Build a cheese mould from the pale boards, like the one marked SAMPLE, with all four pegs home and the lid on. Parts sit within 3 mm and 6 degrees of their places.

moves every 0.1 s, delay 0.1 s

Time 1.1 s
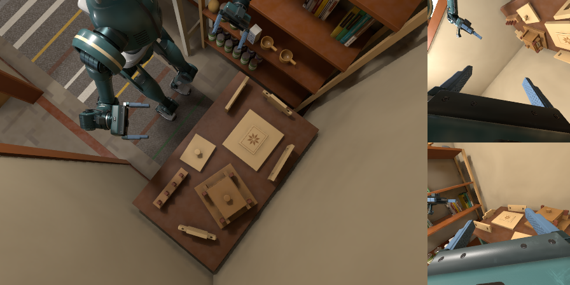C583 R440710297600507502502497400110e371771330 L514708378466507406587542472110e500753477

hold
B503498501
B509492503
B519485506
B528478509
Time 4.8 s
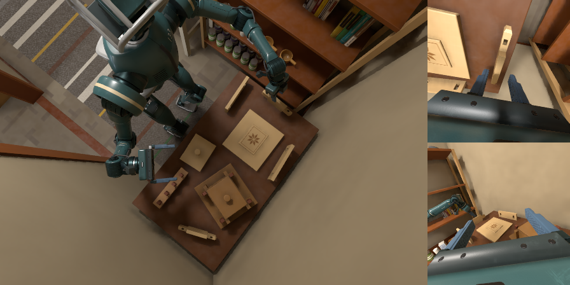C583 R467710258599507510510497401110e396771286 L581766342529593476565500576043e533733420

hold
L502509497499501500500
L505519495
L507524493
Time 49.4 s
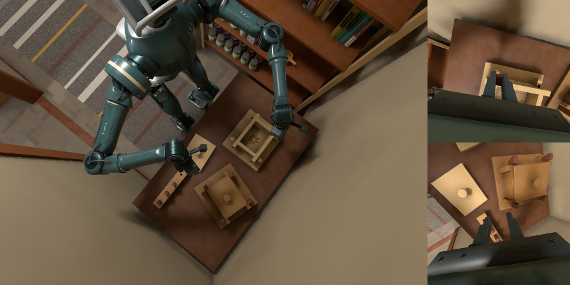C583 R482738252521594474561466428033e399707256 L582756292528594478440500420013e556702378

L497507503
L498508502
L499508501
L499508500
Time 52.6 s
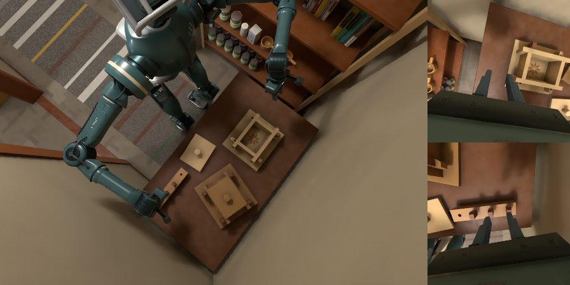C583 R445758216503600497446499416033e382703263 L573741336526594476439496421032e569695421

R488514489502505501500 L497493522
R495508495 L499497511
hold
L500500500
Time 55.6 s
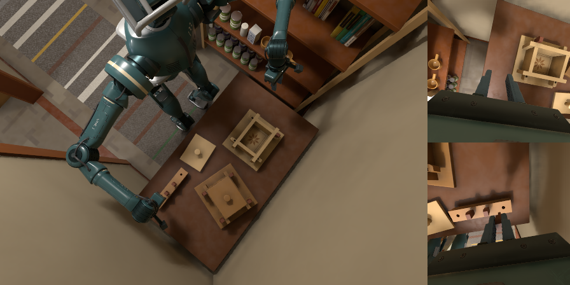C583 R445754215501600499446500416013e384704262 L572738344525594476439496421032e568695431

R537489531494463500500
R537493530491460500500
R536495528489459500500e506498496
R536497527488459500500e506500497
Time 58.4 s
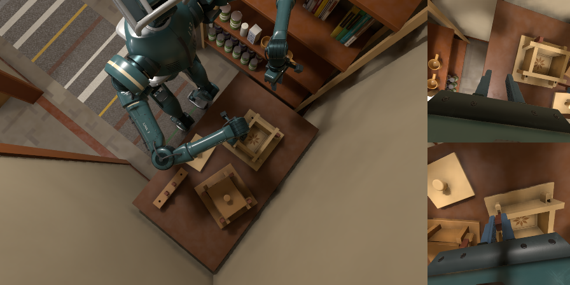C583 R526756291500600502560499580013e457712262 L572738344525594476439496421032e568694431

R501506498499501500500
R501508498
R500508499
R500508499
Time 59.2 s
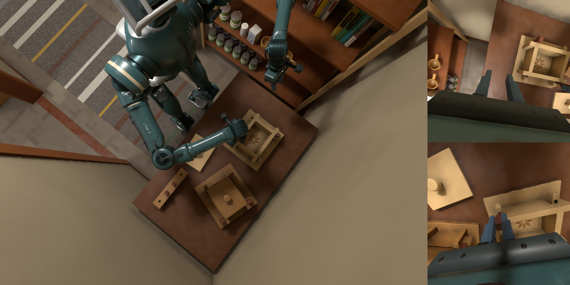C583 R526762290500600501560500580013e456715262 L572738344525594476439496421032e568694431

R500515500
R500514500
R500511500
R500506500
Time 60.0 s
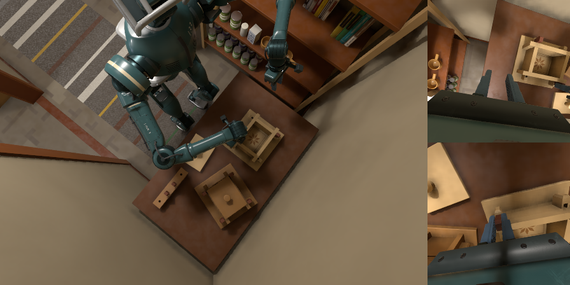C583 R526769290500600501560499580013e456718263 L572738344525594476439496421032e568694431

hold
hold
hold
hold
R500497500
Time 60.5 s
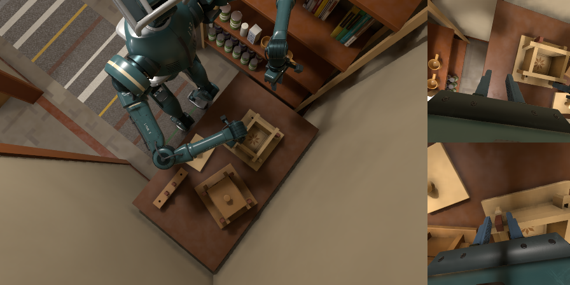C583 R526769290500600501560499580033e456718263 L572738344525594476439496421032e568694431

R500487500
R500477500
R499475499
R495478497
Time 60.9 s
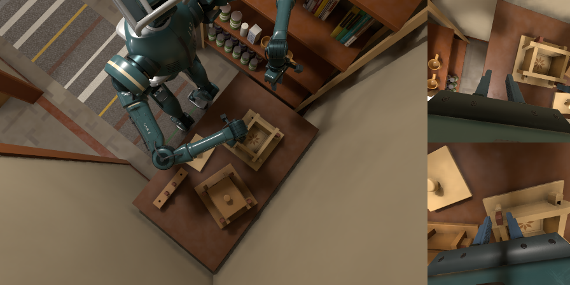C583 R526763290500600501560499580033e456716262 L572738344525594476439496421032e568694431

R484484488
R472491477499500498500
R462495467495500493500
R457497461492500489500
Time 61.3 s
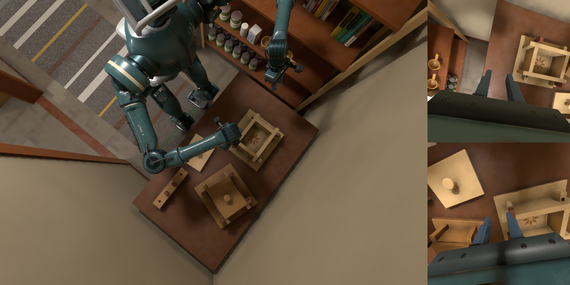C583 R518757283503600499560499580033e449713258 L572738344525594476439496421032e568694431

R454499459488500486500
R454500458486500487500
R453500459489500494500
R451500460495500501500
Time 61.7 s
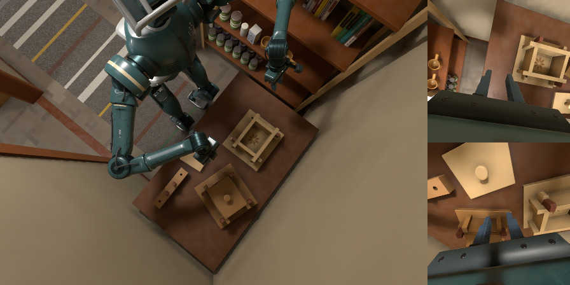C583 R498756265522596482561502580033e418711253 L572738344525594476439496421032e568694431

R449502462503500508500
R447504464510501513500
R448505465514501514500
R450505466514500511500
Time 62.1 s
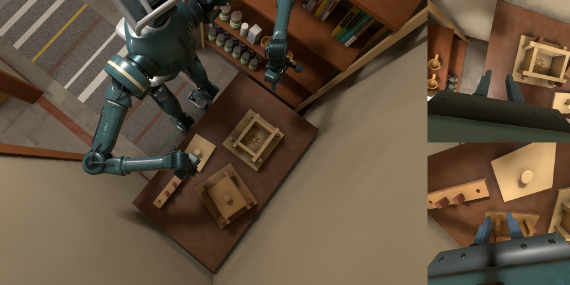C583 R476757248509599488560504580033e397707256 L572738344525594476439496421032e568694431

R455507469510500507500
R462509473
R474511481501500501500
R486511489
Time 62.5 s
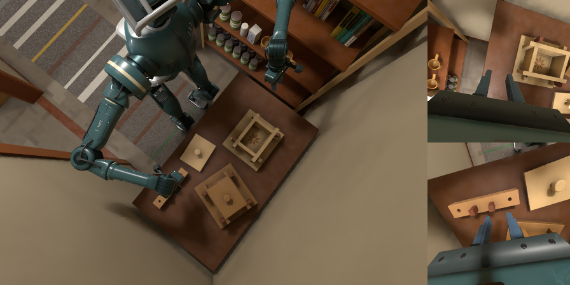C583 R459761235501600500560499580033e388704260 L572738344525594476439496421032e568694431

R494507495
hold
hold
R500502501
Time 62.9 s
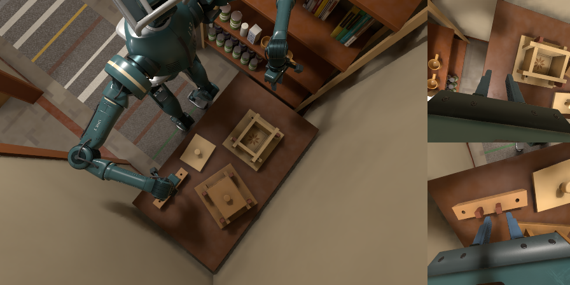C583 R457763234501600501560499580033e386704261 L572738344525594476439496421032e568694431

R500509501500500501500
R500517502
R500522502
R500523501500501500500
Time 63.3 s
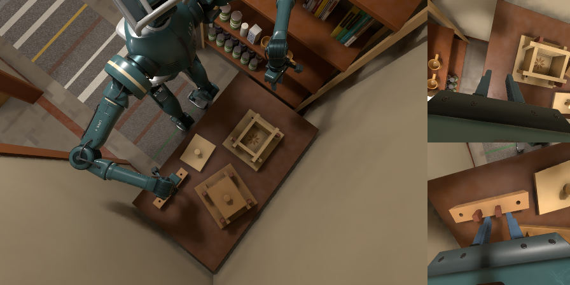C583 R457768234500600501560499580033e386705261 L572738344525594476439496421032e568694431

R500519500
R500515499500500500500
R500509500
hold
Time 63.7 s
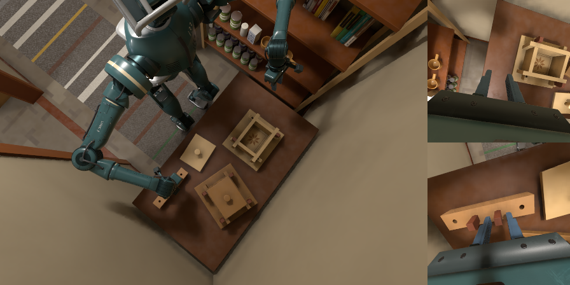C583 R457776234500600501561499580033e387706260 L572738344525594476439496421032e568694431

hold
hold
R500499500500500500467
hold
R500500500
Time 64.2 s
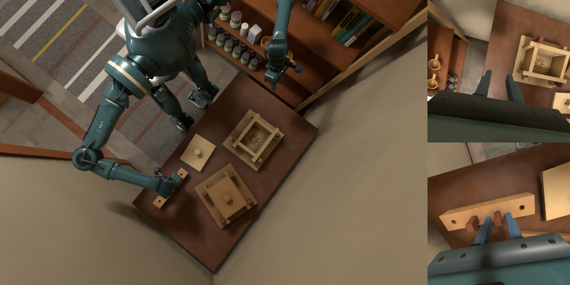C583 R457776234500600501561499580026e388707260 L572738344525594476439496421032e568694431

hold
hold
hold
R500498500
R500488500
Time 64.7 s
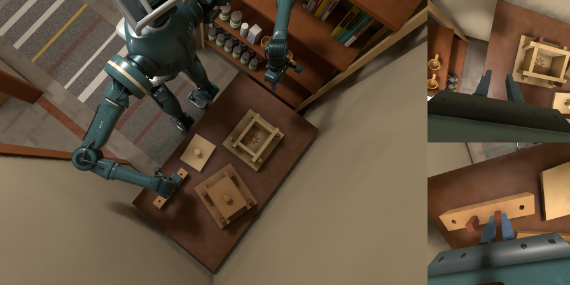C583 R457776234500600501561499580013e387706260 L572738344525594476439496421032e568694431

R500475500
R500467500
R501465501
R505470504500501500500
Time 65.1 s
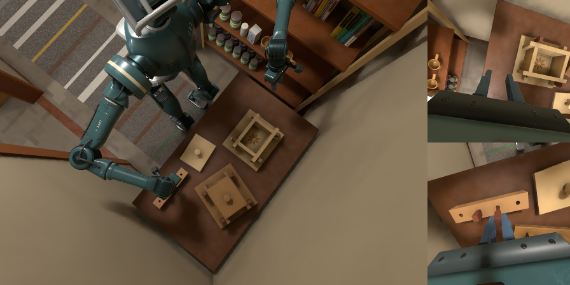C583 R457765234500600501560499580013e386705261 L572738344525594476439496421032e568694431

R511477509500504500500
R523483520500513500500
R534486530499522499500
R539489533496531497500e523503490
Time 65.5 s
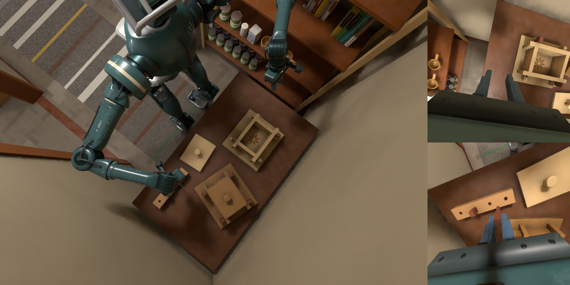C583 R463755241500600500570500571013e389704259 L572738344525594476439496421032e568694431

R538491531495537494500e524500491
R537492529494539490500
R537494529495539488500
R537494529496538486500
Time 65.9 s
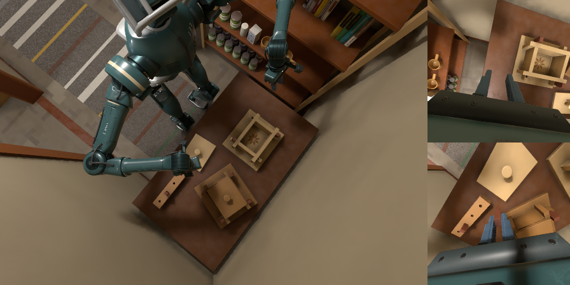C583 R479751254508599490597495525013e399705256 L572738344525594476439496421032e568695431

R537494529498538484500
R537494530502538484500
R537494531505537484500
R537494531508537486500
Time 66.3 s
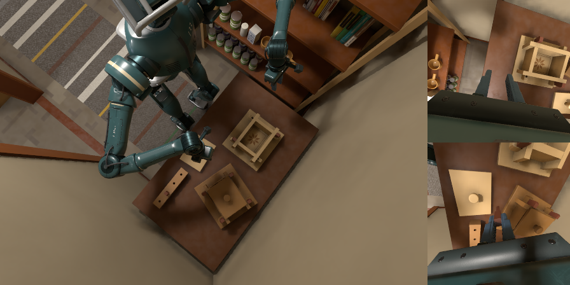C583 R495749267521596482592474470013e411708253 L572738344525594476439496421032e568695431

R536494532512537488500
R535495533514537492500
R534495533515538496500
R533495533515538500500
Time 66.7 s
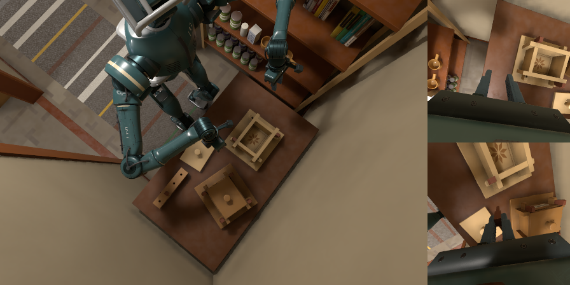C583 R510746281525596486558473423013e429712253 L572738344525594476439496421032e568695431

R532495533515537503500e551498513
R532495533513538505500e551488516
R532496533511538507500e548481518
R532497532509539508500e547478522
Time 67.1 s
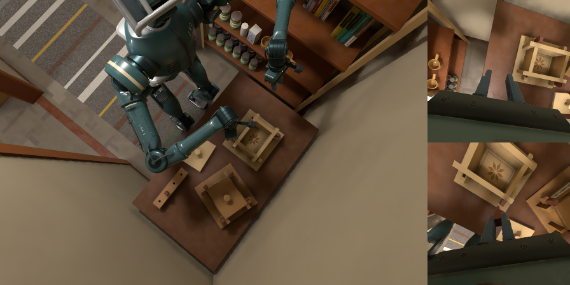C583 R524744296513599495508494400013e452711259 L572738344525594476439496421032e568695431

R533498533507539507500e544476525
R536501535504537505500e544483531
R539506536502533503500
R534517532501523501500
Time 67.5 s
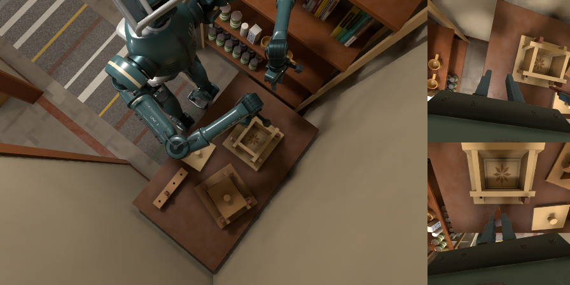C583 R538744311500600500455500411013e472702271 L572738344525594476439496421032e568695431

R526527524500512500500
R515527512
R505522504500501499500
R500512500
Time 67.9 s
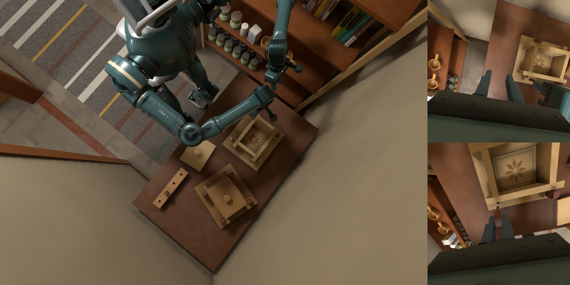C583 R548754320499600501440500420013e483706282 L572738344525594476439496421032e568694431

hold
hold
hold
R502503498
R504507496
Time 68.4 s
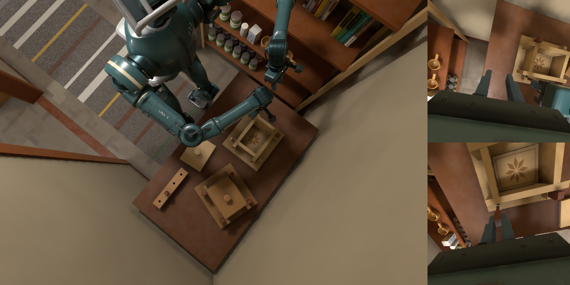C583 R547756320500600501440500420013e482707282 L572738344525594476439496421032e568694431

R503508497
R501507499500500499500
R500507500
R500508500
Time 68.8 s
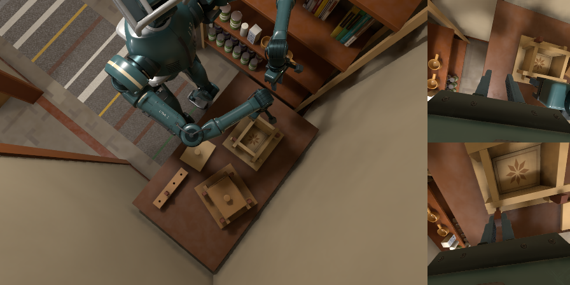C583 R549759319500600501440501420013e482709282 L572738344525594476439496421032e568694431

R500511500
R500514500
R500515500
R500515500
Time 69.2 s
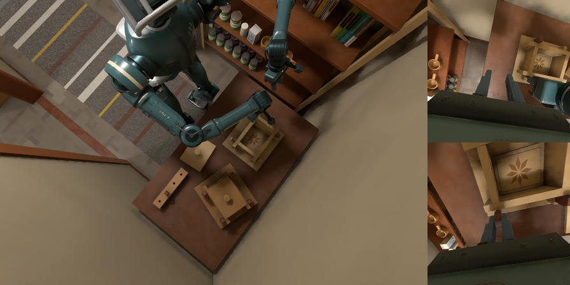C583 R549763319500600501440501420013e482711282 L572738344525594476439496421032e568694431

R500512500
R500509500
hold
R500502500
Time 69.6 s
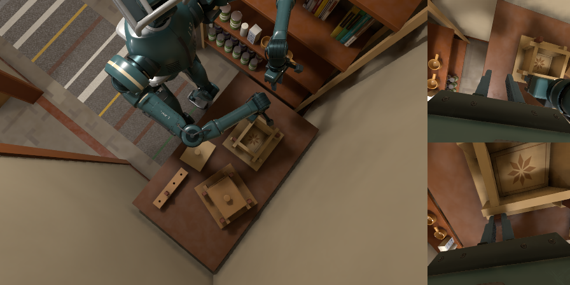C583 R549769319500600501440501420013e482713283 L572738344525594476439496421032e568694431

hold
hold
R500500500
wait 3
R500500500500500500520
hold
hold
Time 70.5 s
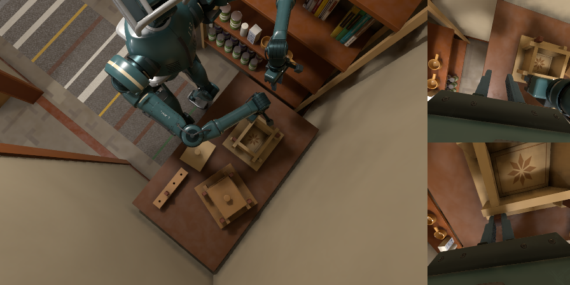C583 R549769319501600501440501420015e482713283 L572738344525594476439496421032e568694431

hold
hold
hold
R500496500
R500486500
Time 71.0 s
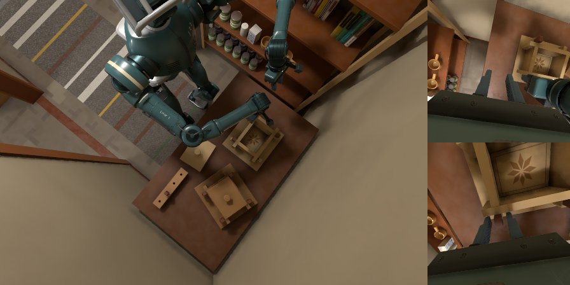C583 R549769319501600501440501420033e482713283 L572738344525594476439496421032e568694431

R499477499
R497475498
R491479492
R479486481
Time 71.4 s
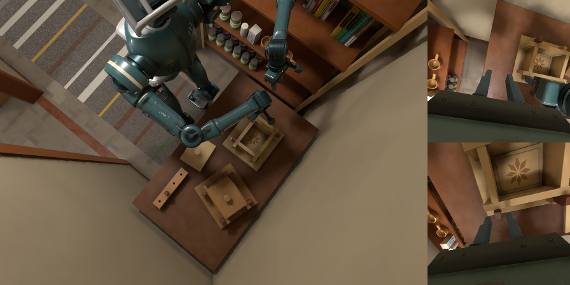C583 R548761318501600501440501420033e482710282 L572738344525594476439496421032e568694431

R466493470499500498500
R457497461497500494500
R453499457495500491500
R452500456493500489500
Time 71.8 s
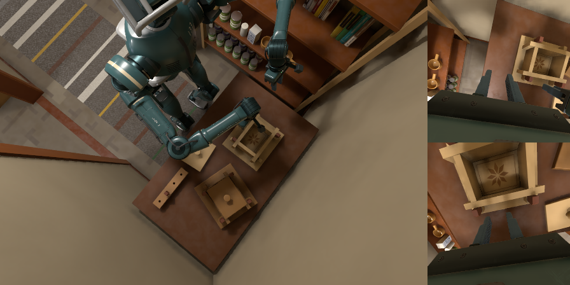C583 R535756306505600498440502420033e468708268 L572738344525594476439496421032e568694431

R452501456492500489500
R451501456492500490500
R450501456493500493500
R450501456494500497500
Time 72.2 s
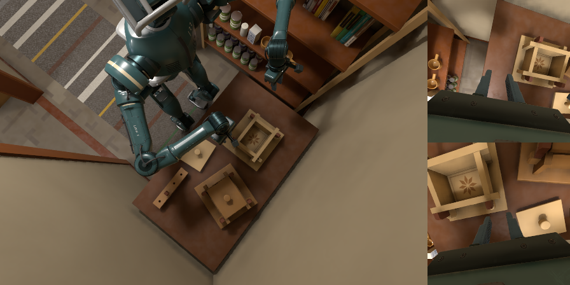C583 R515757287522597487440503420033e439708255 L572738344525594476439496421032e568694431

R450502456496501500500
R450502457498501501500
R449502457499500502500
R449501457501500502500
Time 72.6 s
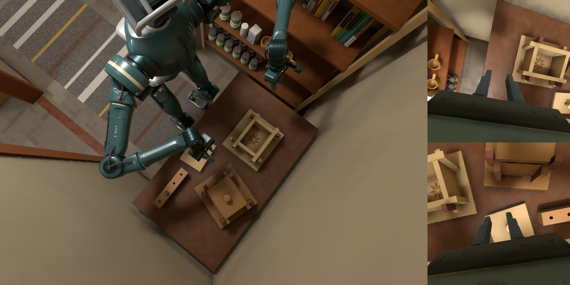C583 R494757268525595481440500420033e409707253 L572738344525594476439496421032e568694431

R449501457
R449502457
R450503457499500499500
R451503457498500497500
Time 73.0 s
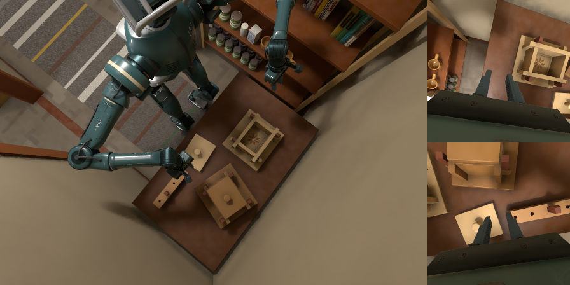C583 R472758249524595482440500420033e384702262 L572738344525594476439496421032e568694431

R452505459497500496500
R456508462e473494521
R464510469498500499500
R476511479
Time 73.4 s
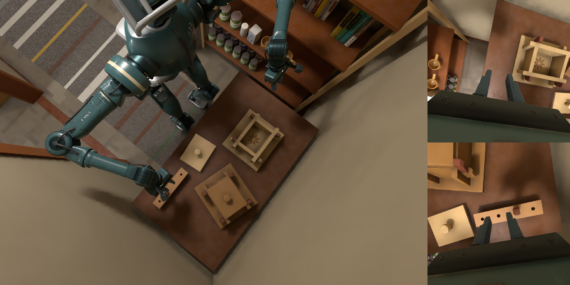C583 R453760231528594479440501420033e369698273 L572738344525594476439496421032e568694431

R486511489
R495506495
hold
R500500500
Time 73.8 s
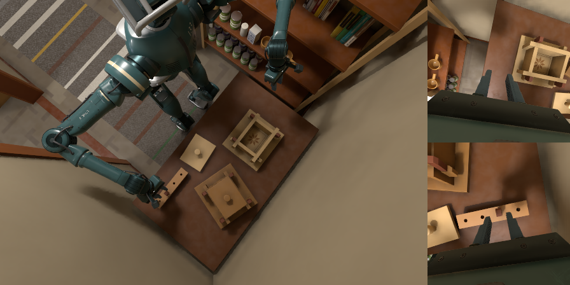C583 R446764225529593478440500420033e367697275 L572738344525594476439496421032e568694431

hold
R501503500
R503511498
R506518497
R507521496501500499500
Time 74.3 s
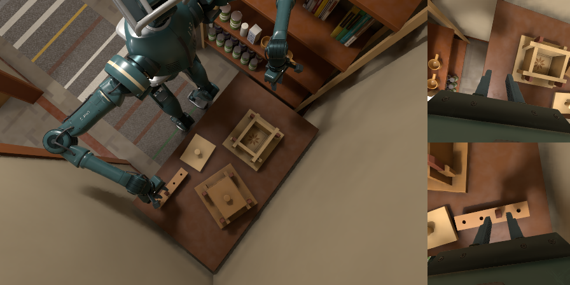C583 R447767224529593478440500420033e367698274 L572738344525594476439496421032e568694431

R506520496
R505516496
R503512497
hold
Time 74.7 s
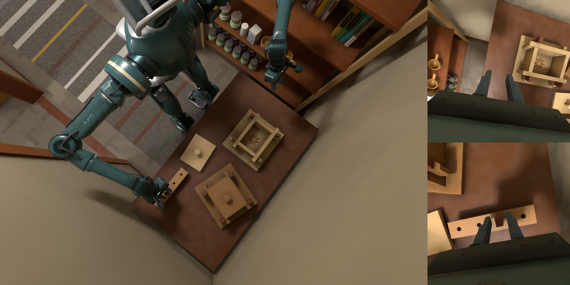C583 R449775222530593479440501420033e371699270 L572738344525594476439496421032e568694431

hold
hold
hold
R501500500499500500467
hold
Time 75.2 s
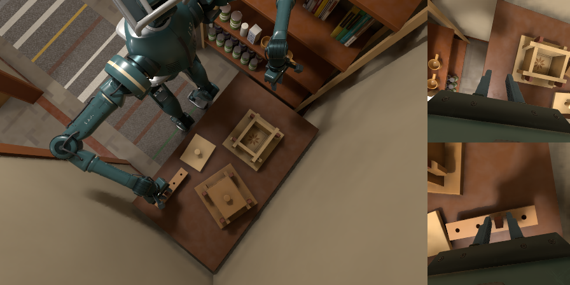C583 R449776222530593479440501420033e372699270 L572738344525594476439496421032e568694431

hold
hold
hold
hold
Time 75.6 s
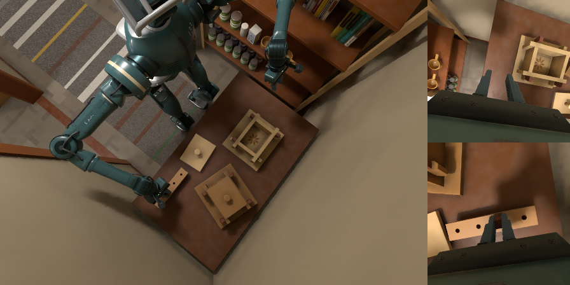C583 R450776222530593478440501420013e372699270 L572738344525594476439496421032e568694431

hold
R500490500
R500477500
R500467500
R500464500
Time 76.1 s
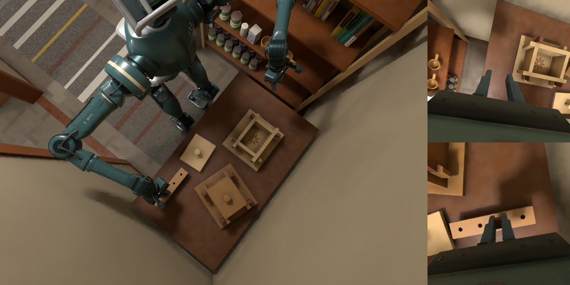C583 R450771222530593478440500420013e371699271 L572738344525594476439496421032e568694431

R505465501501500500500
R513469504
R530475510
R546480516
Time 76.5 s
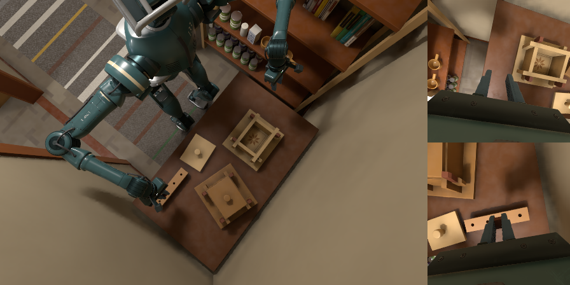C583 R452756223530593479440501420013e370698272 L572738344525594476439496421032e568694431

R556485520
R559488521
R560491521e548506474
R560493521e551504477
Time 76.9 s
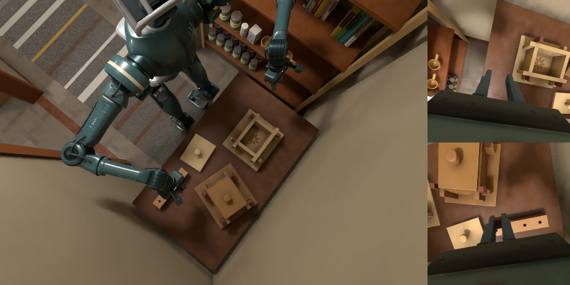C583 R473749232529593479440501420013e384702262 L572738344525594476439496421032e568694431

R559493521e554502481
R559494522e558501485
R560493522
R560493522500500500500
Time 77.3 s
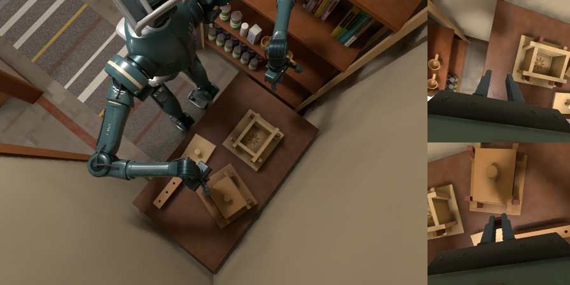C583 R499746241529593479440501420013e408703253 L572738344525594476439496421032e568694431

R559493521
R559494521
R560495521
R560496522
